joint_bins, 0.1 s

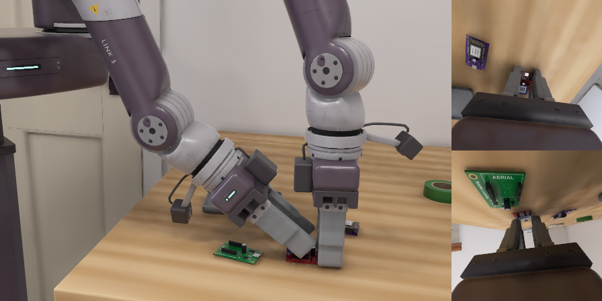R joints -55 67 19 70 18 -28 -9, 446 299 27, 57 54 -62, -69 72 0, 32. L joints 17 47 33 75 -1 24 -153, 474 321 15, 3 2 -100, 69 -72 1, 27. Torso joints 797. Camera 829 -138 304, -74 61 -28, 63 78 3

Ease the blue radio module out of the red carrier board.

129 129 127 127 128 129 128 87 128 128 128 128 128 128 128 73 128
